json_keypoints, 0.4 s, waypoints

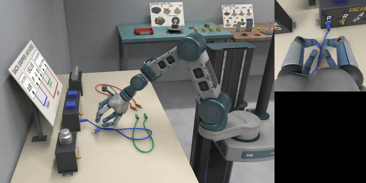R -100 -624 66, -7 -67 -74, -64 59 -49, 34, tips 0 -26 158, 27 0 157, 0 26 158, -27 0 158. Base. Camera 970 -612 747, -88 13 -45, 15 99 0
{"arm": {"points": [-92.5, -543.3, 154.3, -83.2, -640.1, 79.1, -117.5, -608.1, 52.9], "thumb": [0.0, -26.4, 157.7], "index": [26.7, 0.0, 157.2], "middle": [0.0, 26.3, 157.8], "ring": [-26.5, 0.0, 157.5]}, "base": [0.0, 0.0, 0.000]}

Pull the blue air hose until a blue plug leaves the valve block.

{"arm": {"points": [-82.9, -549.8, 123.0, -85.0, -646.6, 47.2, -116.0, -610.6, 21.4], "index": [26.7, 0.0, 157.1], "ring": [-26.5, 0.0, 157.6]}}
